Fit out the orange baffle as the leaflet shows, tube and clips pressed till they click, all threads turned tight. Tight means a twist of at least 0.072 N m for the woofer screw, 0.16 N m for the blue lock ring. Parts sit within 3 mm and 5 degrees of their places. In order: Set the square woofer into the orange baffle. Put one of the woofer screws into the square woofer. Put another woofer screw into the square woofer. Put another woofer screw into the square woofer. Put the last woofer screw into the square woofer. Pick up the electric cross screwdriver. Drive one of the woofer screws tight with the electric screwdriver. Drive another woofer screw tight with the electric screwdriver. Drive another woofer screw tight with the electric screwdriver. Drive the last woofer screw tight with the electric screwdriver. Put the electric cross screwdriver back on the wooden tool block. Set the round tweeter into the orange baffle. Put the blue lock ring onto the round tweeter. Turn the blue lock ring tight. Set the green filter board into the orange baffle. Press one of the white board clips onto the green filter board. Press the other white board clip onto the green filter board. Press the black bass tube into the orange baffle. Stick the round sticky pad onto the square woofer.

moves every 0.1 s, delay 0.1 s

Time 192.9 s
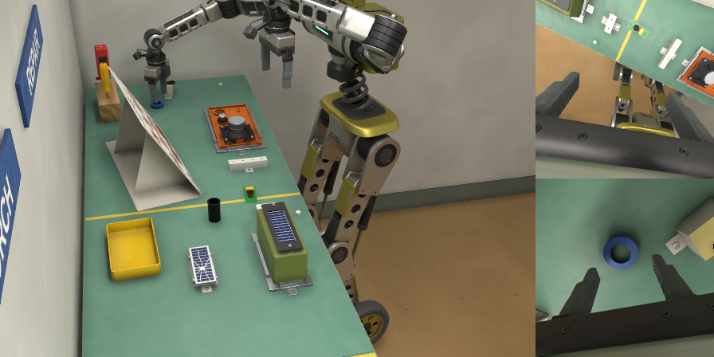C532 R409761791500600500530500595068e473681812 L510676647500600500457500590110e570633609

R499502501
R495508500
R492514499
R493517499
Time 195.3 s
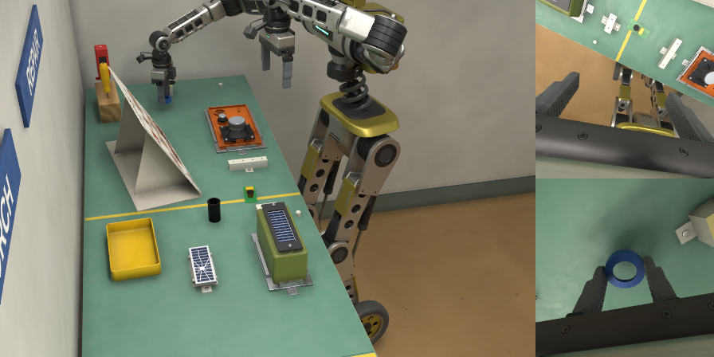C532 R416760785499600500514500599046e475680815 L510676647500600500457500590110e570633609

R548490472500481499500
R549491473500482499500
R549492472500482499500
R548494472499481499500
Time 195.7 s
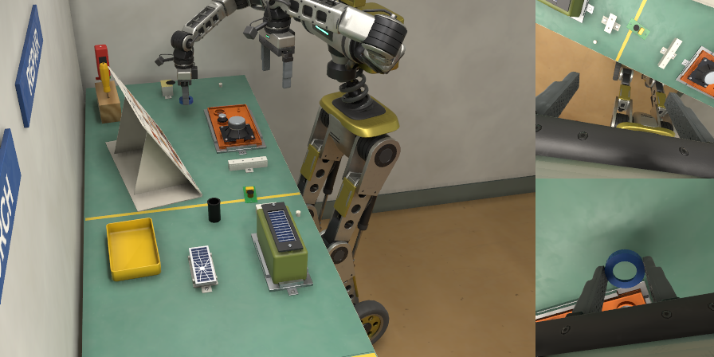C532 R437755773499600501486499599046e481676824 L510676647500600500457500590110e570633609

R548496472500481499500
R548497473500482499500e498499498
R543500475500486499500e495500495
R536503478500491500500e494504494
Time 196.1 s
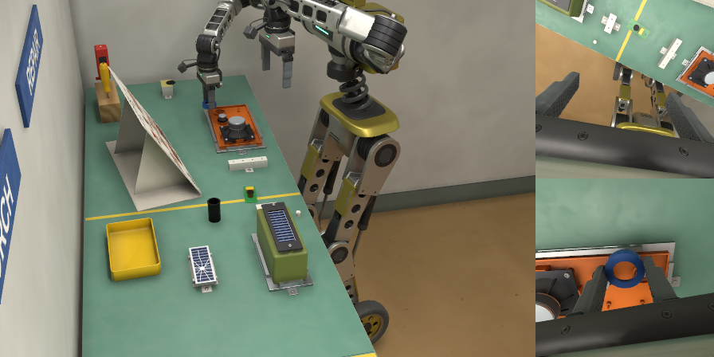C532 R458753761500600500460500592046e482676825 L510676647500600500457500590110e570632609

R525508485500495500500e494505493
R514510491
R507507496
hold
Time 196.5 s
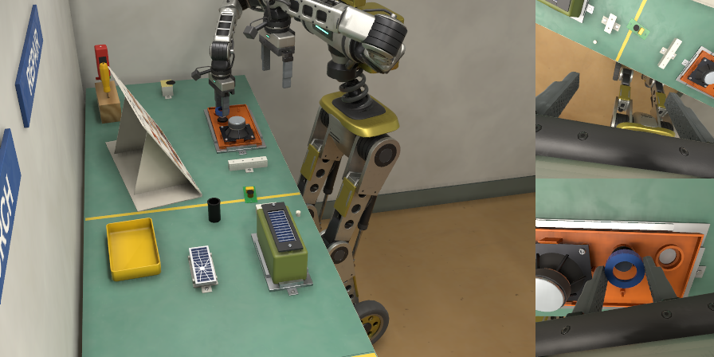C532 R468757755500600501454499589046e479678822 L510676647500600500457500590110e570632609

hold
hold
R499501500
R499502500
R499504500
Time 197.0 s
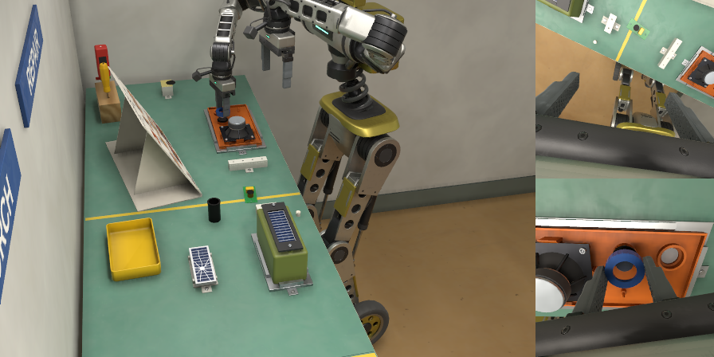C532 R468757755500600500454500589046e479678822 L510676647500600500457500590110e570632609

R499504500
R499504500
R500504500
R500504500
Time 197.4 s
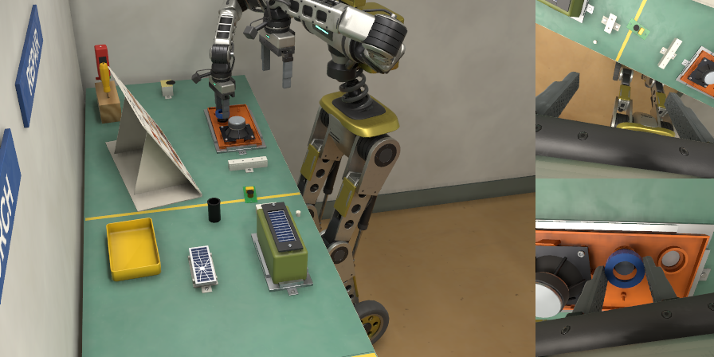C532 R467759755500600500454500589046e479679821 L510676647500600500457500590110e570632609

R500503499
R500502499
R500502500
R500503500
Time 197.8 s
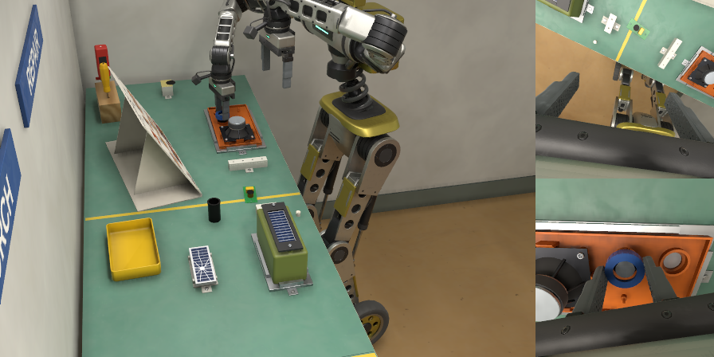C532 R467760754500600500454500589046e479679821 L510676647500600500457500590110e570632609

R500504500
R500504500
R500503500
R500503501
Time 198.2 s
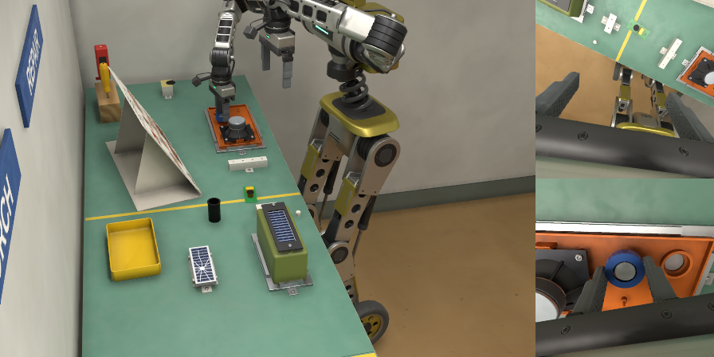C532 R467762754500600500454500589046e479680820 L510676647500600500457500590110e570632609

R500504501
R500504500
R500503500500500500500
R500504500
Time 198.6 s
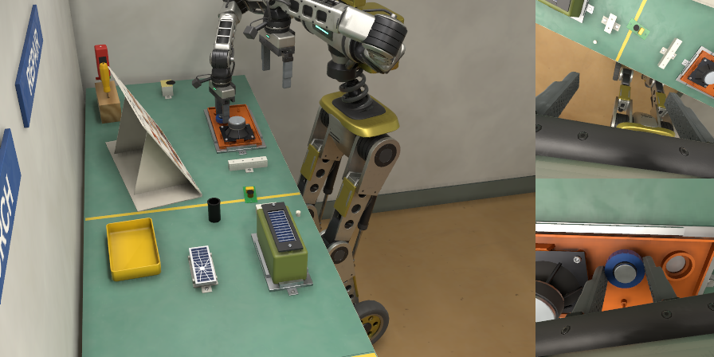C532 R467763754500600500454500589046e479680820 L510676647500600500457500590110e570632609

R500505500
R500500500
hold
hold
hold
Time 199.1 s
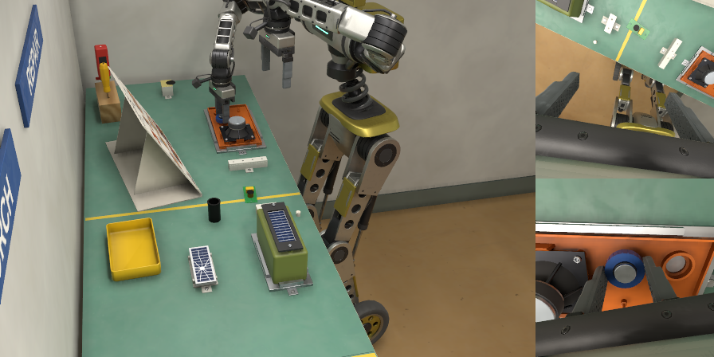C532 R467763754500600500454500589046e479681820 L510676647500600500457500590110e570632609

hold
hold
R500501500500523500500
R500501500500546500500
R500501500500554500500
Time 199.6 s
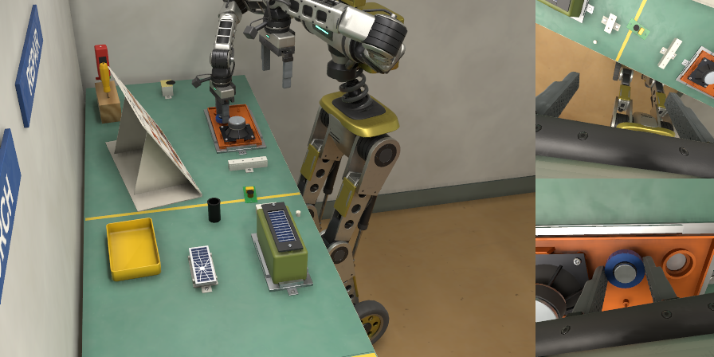C532 R467763754500600500467500594046e479681820 L510676647500600500457500590110e570632609

R500501500500555500500
R500501500500555500500
R500501500500554500500e501502501
R500501500500554500500
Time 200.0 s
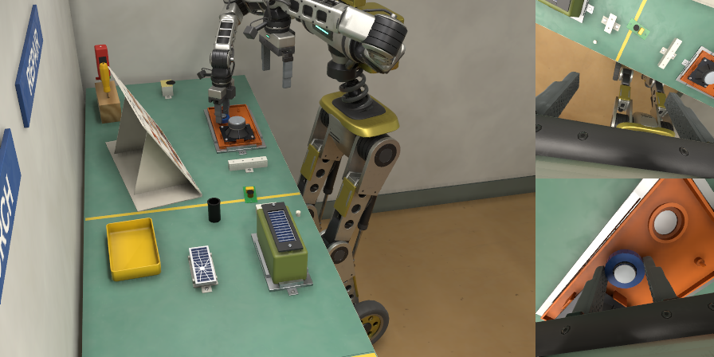C532 R467763755500600500547500588046e480683821 L510676647500600500457500590110e570632609

R500501500500555500500
R500501499500555500500
R500501499500555500500
R500501499500555500500e500501500
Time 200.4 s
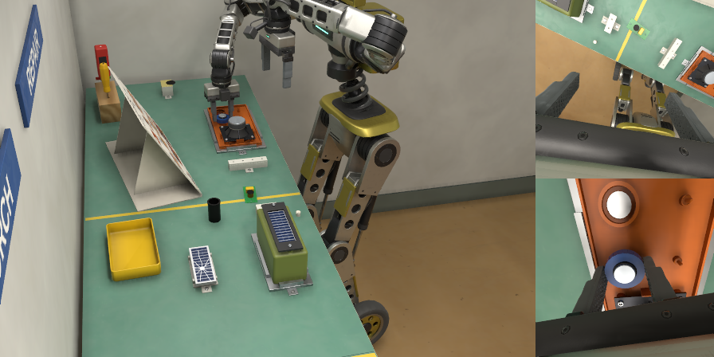C532 R467763755500600500597500525046e480684821 L510676647500600500457500590110e570632609

R499501499500554500500
R499501499500554500500
R499501499500555500500
R499501500500555501500
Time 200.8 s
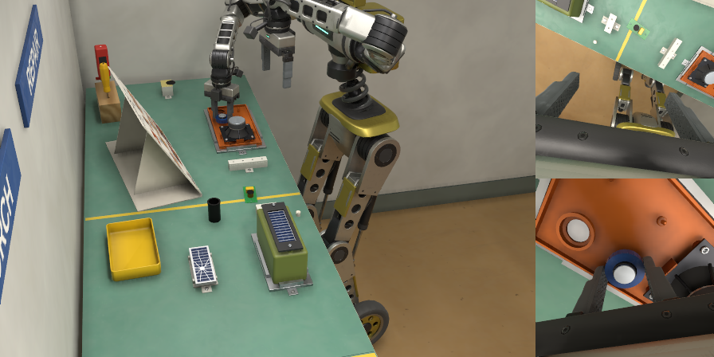C532 R467763755500600500584500445046e481685821 L511676647500600500457500590110e570632609

R499501500500554501500
R499501500500555500500e500500500
R499501500500555500500
R499501500500555500500
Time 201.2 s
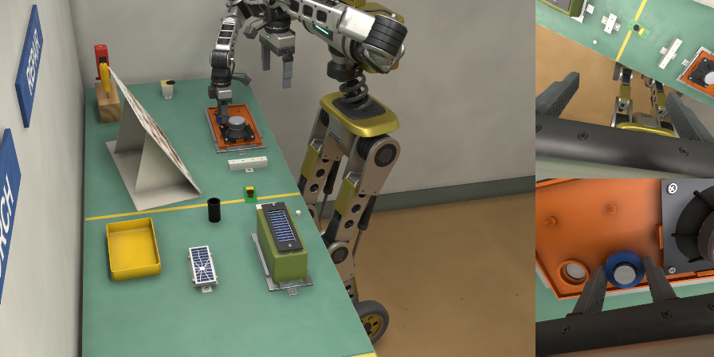C532 R467763755500600500516500401046e482686822 L511676647500600500457500590110e570632609

R499501500500555500500
R499501500500554500500
R499501500500554500500
R499501500500555500500
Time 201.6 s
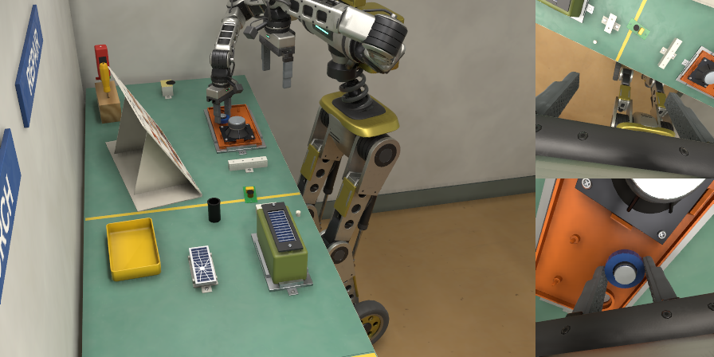C532 R467763754500600500438500422046e482688822 L510676647500600500457500590110e570632609

R499501501500551500510
R499500501500532500500
R500500500
hold
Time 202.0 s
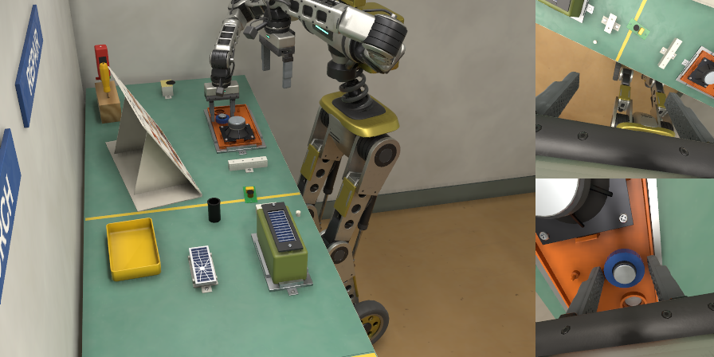C532 R467763755500600500402500479056e483689823 L510676647500600500457500590110e570632609

R500500499500496500500
R500500500500477500500e497496498
R500500500500457500500
R500500500500449500500
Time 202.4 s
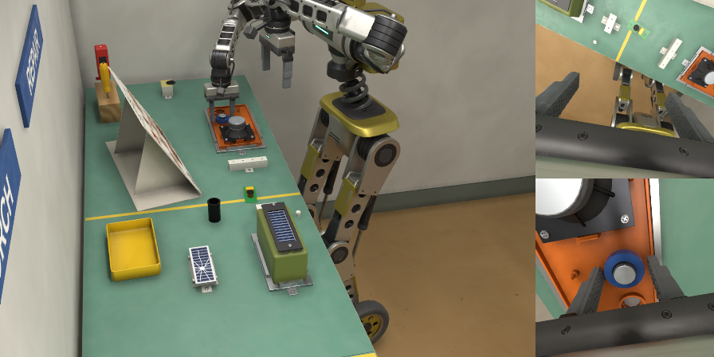C532 R467763754500600500406500466056e483689822 L510676647500600500457500590110e570632609

R500500500500447500500
R500500500500446500500
R500500500500447500500
R500500500500447500500e497494499
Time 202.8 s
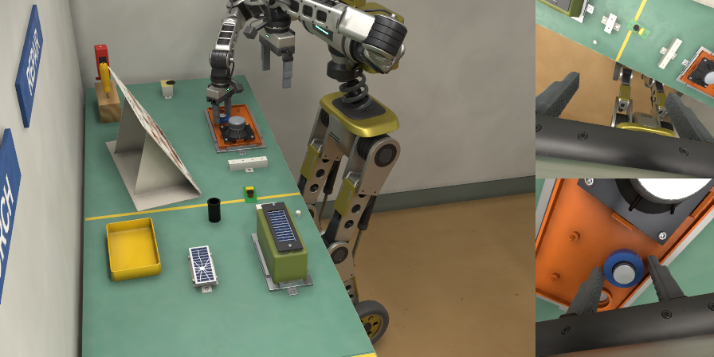C532 R467763754500600500459500409056e482688822 L510676647500600500457500590110e570632609

R500500500500447500500
R500500500500447500500
R500500500500447500500
R500500500500446500500
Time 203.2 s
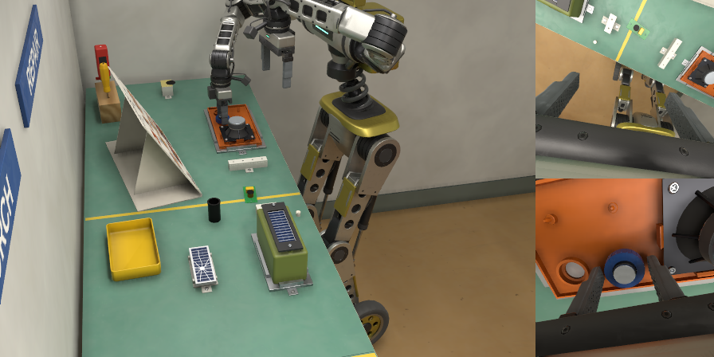C532 R467763754500600500537500407056e481686821 L510676647500600500457500590110e570632609

R500500500500446500500
R500500500500447500500
R500500500500447500500e498495500
R500500500500447500500
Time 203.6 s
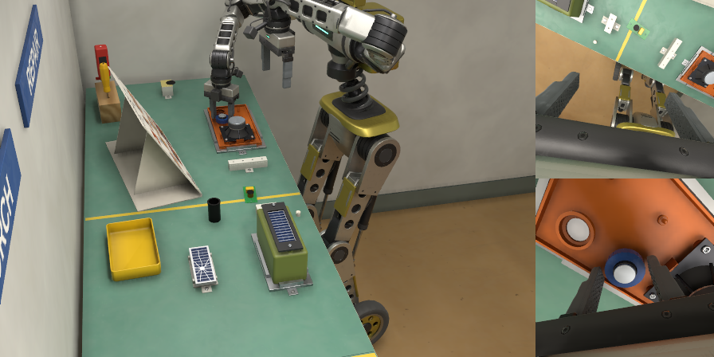C532 R467763754500600500593500464056e481685821 L510676647500600500457500590110e570632609

R500500500500447500500
R501500500500447500500
R500500500500447500500
R499500500500446500500
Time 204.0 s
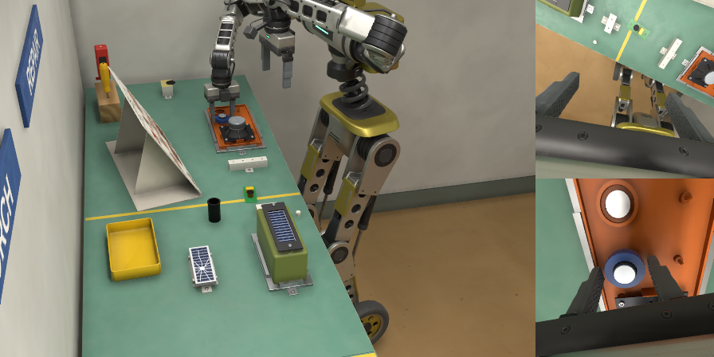C532 R467763754500600500591500542056e480684821 L510676647500600500457500590110e570632609

R500500500500446499500e497494499
R500500501500447499500
R500500500500447500500
R501500500500447500500
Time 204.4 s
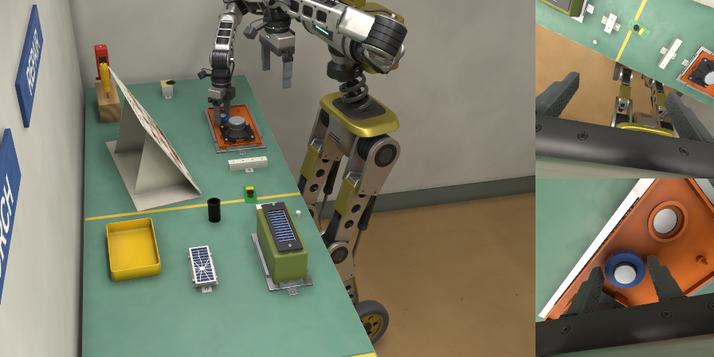C532 R467763754500600500531500595056e479682821 L510676647500600500457500590110e570633609

R500500500500447500500
R500500500500447500500
R500500500500447500500
R500500500500446500500e497493498
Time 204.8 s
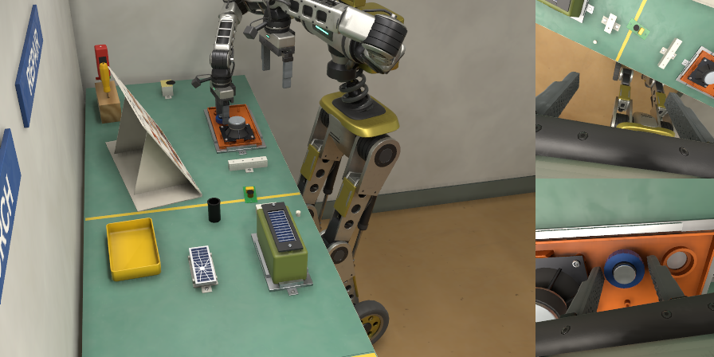C532 R467763755500600500453500588056e479681820 L510676647500600500457500590110e570632609

R500500500500450500500
R500500500500469500500
hold
hold
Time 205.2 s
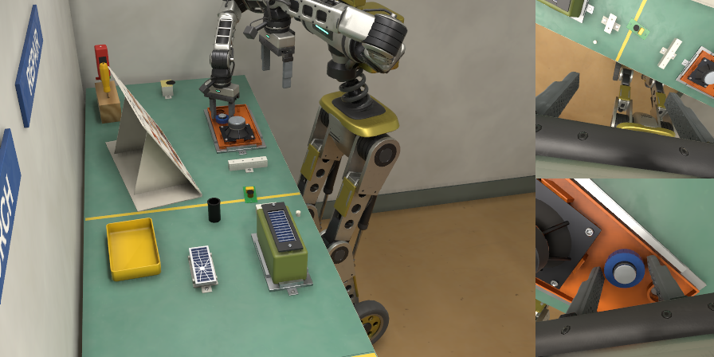C532 R467763755500600500408500539056e478679820 L510676647500600500457500590110e570632609

R499500500500500500460
R499500500500500500460
R500500500500500500460
hold
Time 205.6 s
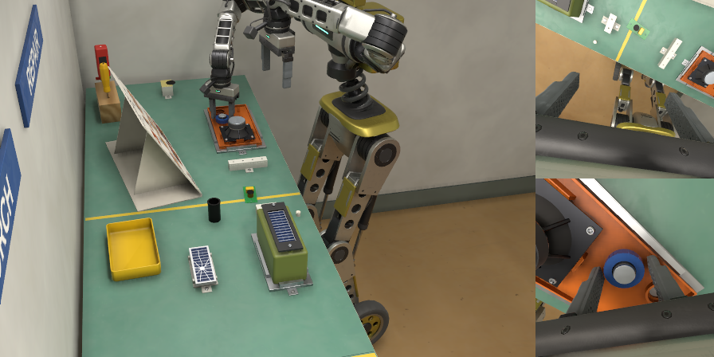C532 R467763755500600500408500538056e478679820 L510676647500600500457500590110e570632609

hold
R500500500500500500460
R500500500500500500490
R500500500500500500490
R500500500500500500490
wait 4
R500500500500523500500
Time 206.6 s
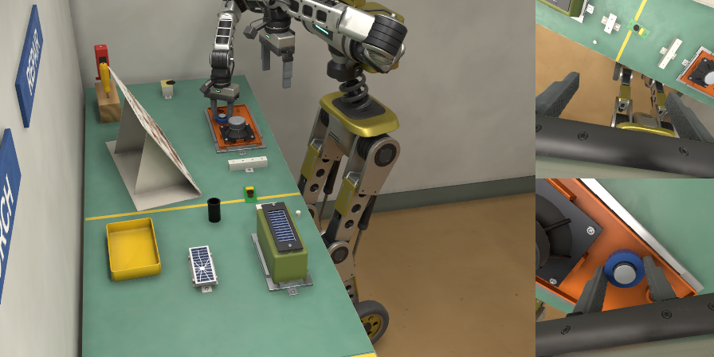C532 R467763755500600500408500538046e478679820 L510676647500600500457500590110e570632609

R500500500500546500500
R500500500500553500500
R500500500500553500500
R500500500500553500500
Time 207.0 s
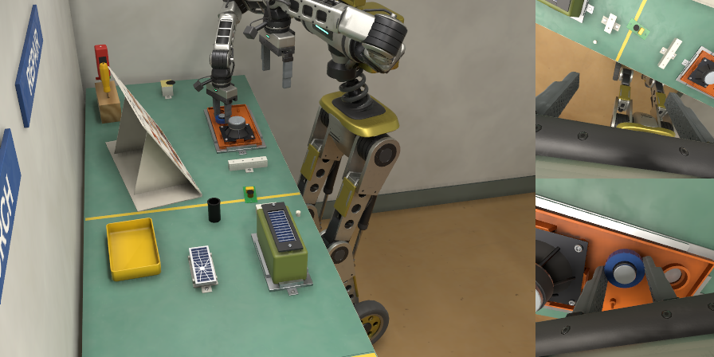C532 R467763755500600500440500580046e479681820 L510676647500600500457500590110e570632609

R500500500500553500500
R500500500500554500500
R500500500500554500500e500501500
R500500500500553500500
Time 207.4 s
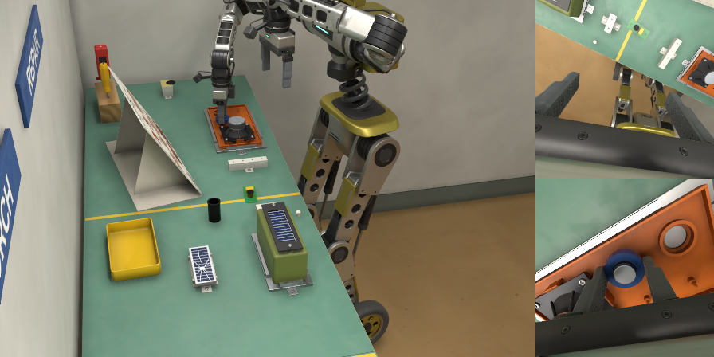C532 R467764755500600500518500598046e480682821 L510676647500600500457500590110e570632609

R500500500500553500500
R500500500500554500500
R500500500500554500500
R500500500500553500500
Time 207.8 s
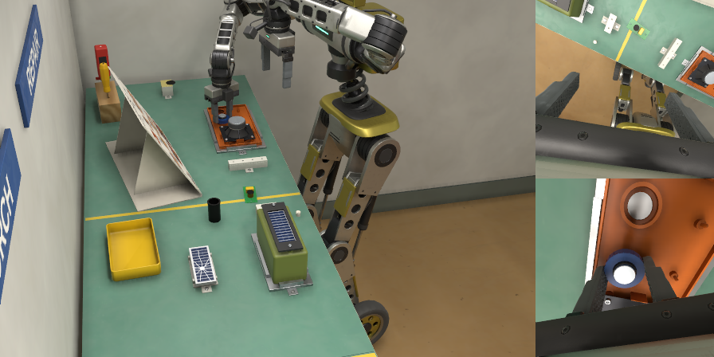C532 R467764754500600500584500555046e480683821 L510676647500600500457500590110e570632609

R500500500500553500500e500500500
R500500500500553500500
R500500500500554500500
R500500500500554500500
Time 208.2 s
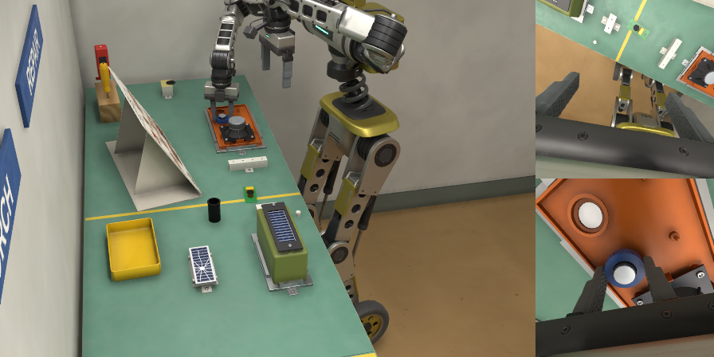C532 R467764754500600500597500477046e480684821 L510676647500600500457500590110e570632609

R500500500500553500500
R500500500500553500500
R500500500500554500500
R500500500500554500500e501500502
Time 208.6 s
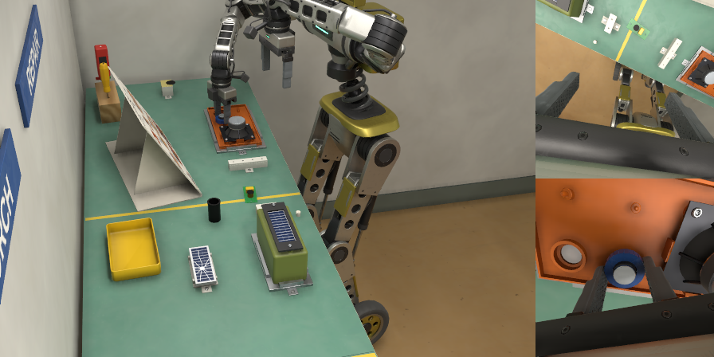C532 R467764755500600500550500414046e481686821 L510676647500600500457500590110e570632609

R500500500499553500500
R500500500500553500500
R500500500500553500500
R500500500499553500500
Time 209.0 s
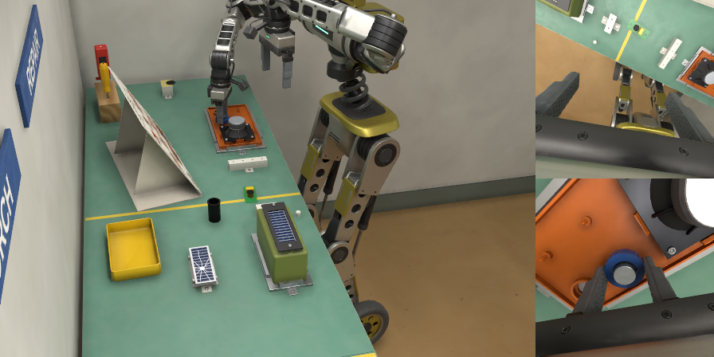C532 R467764755500600500472501404046e482687822 L510676647500600500457500590110e570632609

R500500500500554500500
R500500500500554500500e501501501
R500500500500550500510
R500500500500531500500
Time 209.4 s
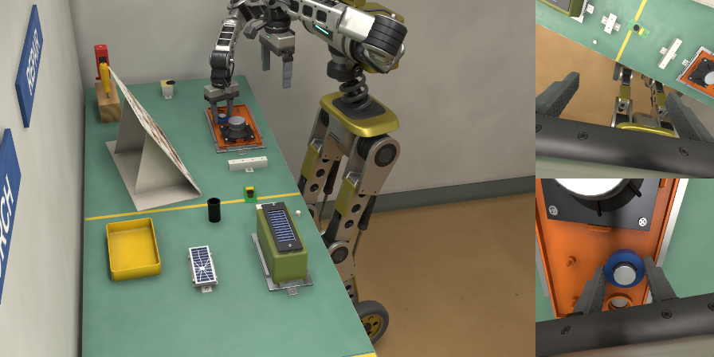C532 R467764755500600500411500455046e483689822 L510676647500600500457500590110e570632609

hold
hold
R500500500500496500500
R500500500500478500500
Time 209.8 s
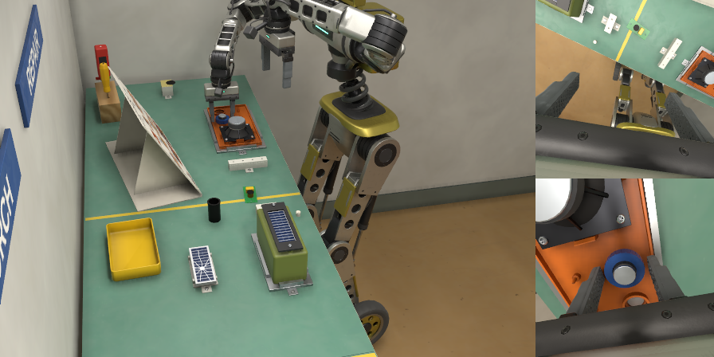C532 R467764755500600500402500481056e483689822 L510676647500600500457500590110e570632609

R500500500500457500500
R500500500500448500500
R500500500500447500500
R500500500500447500500e497494499
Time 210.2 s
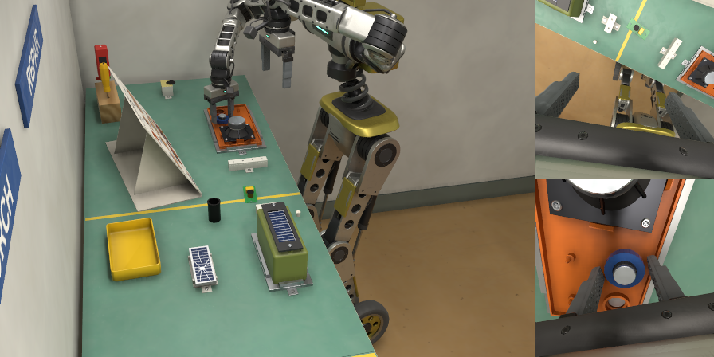C532 R467764755500600500433500426056e482688822 L510676647500600500457500590110e570632609

R500499500500447500500
R500500500500447500500
R501500500500446500500
R500500500499446500500
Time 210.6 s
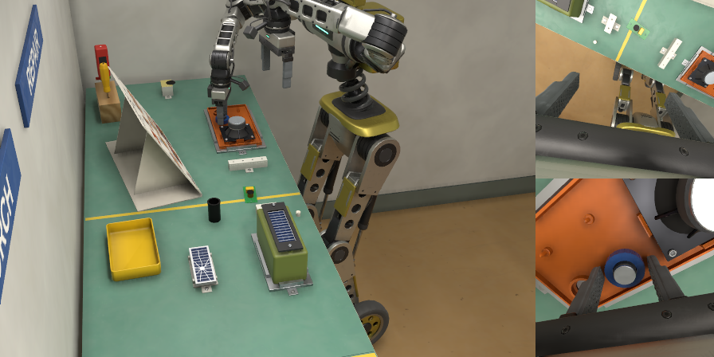C532 R467764755500600500497500400056e482687822 L510676647500600500457500590110e570632609

R500500500499447500500
R500500500500447500500
R500500500500447500500e497496498
R500500500500447500500
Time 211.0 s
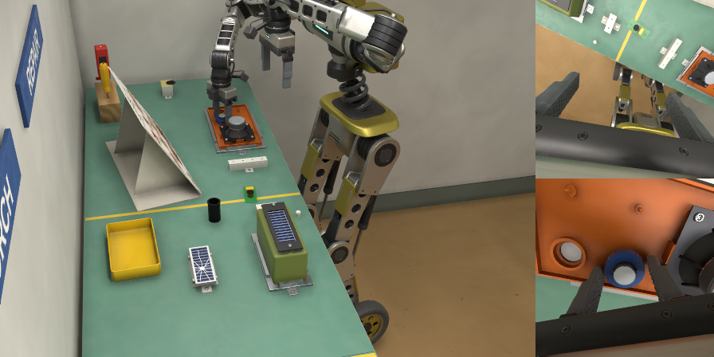C532 R467764755500600500571500429056e481686822 L510676647500600500457500590110e570632609

R500500500500447500500
R500500500500447500500
R500500500500446500500
R500500500500446500500e498496499
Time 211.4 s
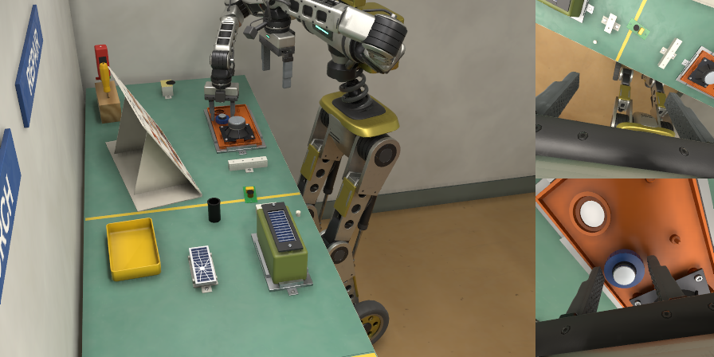C532 R467764755500600500600500502056e480685821 L510676647500600500457500590110e570632609

R500500500500447500500
R500500500500447500500
R500500500500447500500
R500500500500447500500e497495498
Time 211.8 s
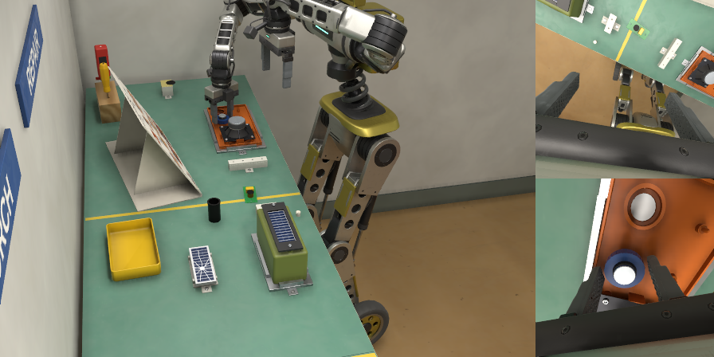C532 R467764755500600500567500575056e480683821 L510676647500600500457500590110e570632609

R500500500500447500500
R500499500500446500500
R500500500500446500500
R500500500500447500500
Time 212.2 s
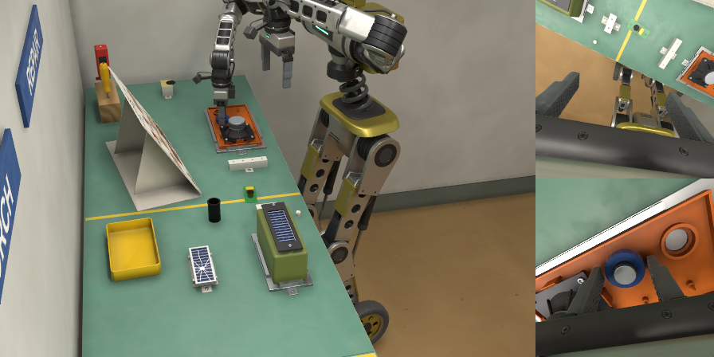C532 R467764755500600500491500600056e479681820 L510676647500600500457500590110e570632609

R500500500500447500500
R500500500500447500500
R500500500500451500500e497495497
R500500500500469500500
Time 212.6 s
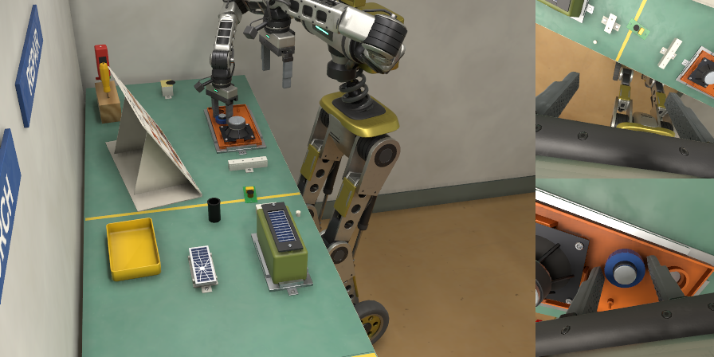C532 R467764755500600500422500562056e479681820 L510676647500600500457500590110e570632609

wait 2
R500500500500500500460
R500500500500500500460
R500500500500500500460
hold
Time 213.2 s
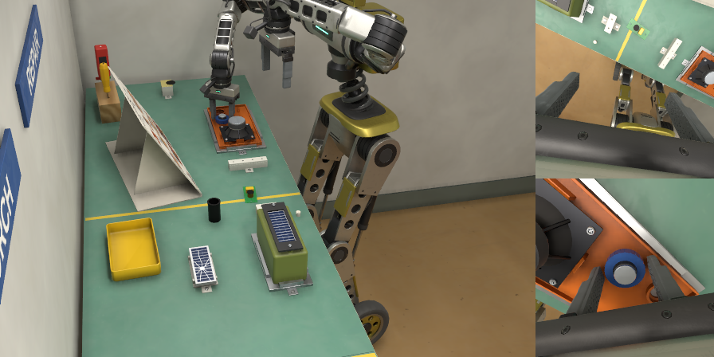C532 R467764755500600500408500539056e478680820 L510676647500600500457500590110e570632609

hold
hold
R500500500500500500460
R500500500500500500490
R500500500500500500490
R500500500500500500490
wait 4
R500500500500523500500
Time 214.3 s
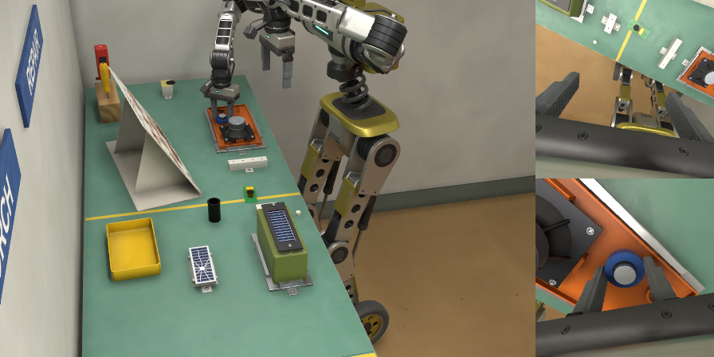C532 R467764755500600500408500539046e478680820 L510676647500600500457500590110e570632609

R500500500500546500500
R500500500500553500500
R500500500500553500500
R500500500500553500500
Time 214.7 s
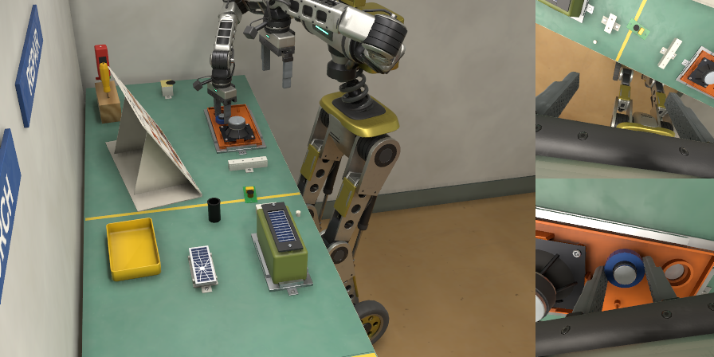C532 R467764755500600500449500586046e479681820 L510676647500600500457500590110e570632609

R500500500500553500500
R500500500500553500500e500500500
R500500500500553500500
R500500500500554500500
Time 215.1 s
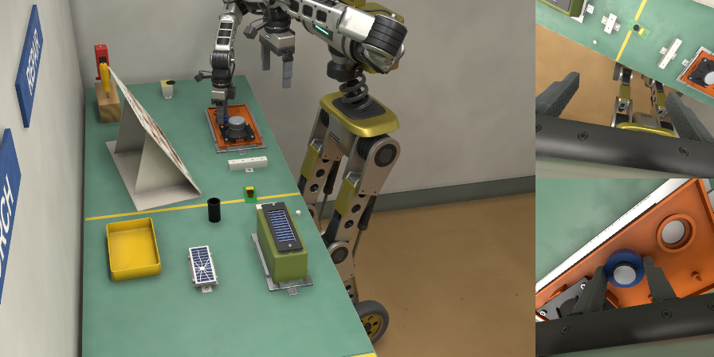C532 R467764754500600500527500596046e479682821 L510676647500600500457500590110e570632609

R500500500500554500500
R500500500500553500500
R500500500500553500500
R500500500500553500500
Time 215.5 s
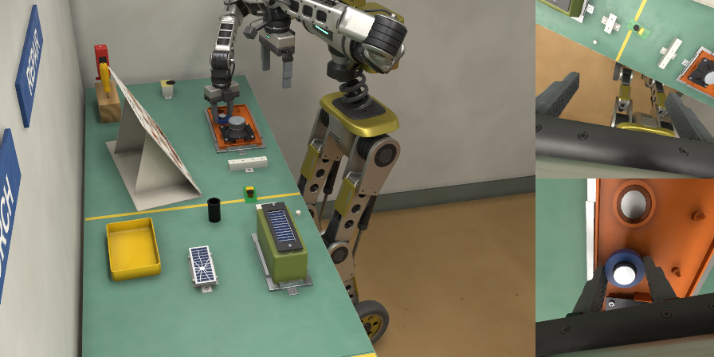C532 R467764754500600500589500546046e480684821 L510676647500600500457500590110e570632609

R500500500500553500500e500500500
R500500500500554500500
R500500500500554500500
R500500500500553500500
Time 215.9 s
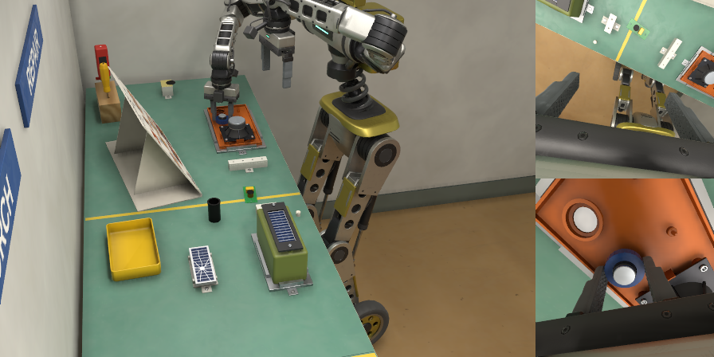C532 R467764754500600500594500467046e480685821 L510676647500600500457500590110e570632609

R500500500500553500500
R500500500500553500500
R500500500500553500500
R500500500500554500500e501501501
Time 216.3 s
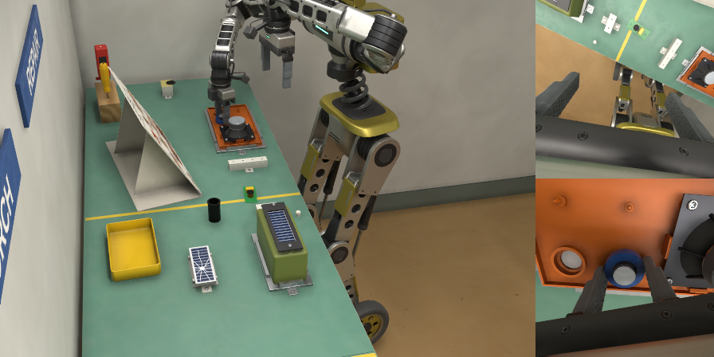C532 R467764754500600500542500409046e481686821 L510676647500600500457500590110e570632609

R500500500500554500500
R500500500500553500500
R500500500500553500500
R500500500500553500500
